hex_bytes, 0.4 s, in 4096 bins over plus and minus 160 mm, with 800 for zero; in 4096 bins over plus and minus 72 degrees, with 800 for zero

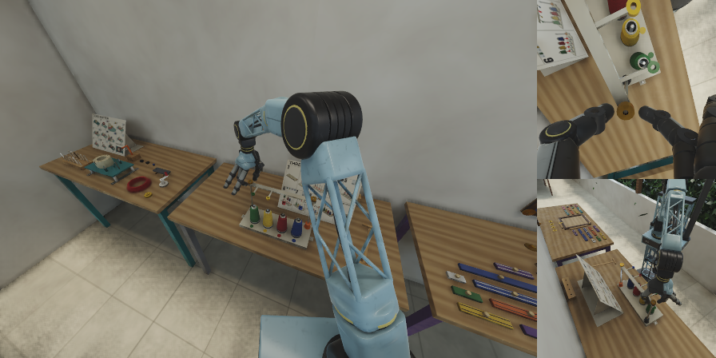R -95 594 712, 0 100 0, -74 0 -67, 36, tips 0 -31 176, 30 119 162, 0 29 178, -30 124 157. Base. Camera 827, 0 64 77, 100 0 0

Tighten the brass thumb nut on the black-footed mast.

7FF7FF7F680080039FC24800800800800800800800800800800800800800800800
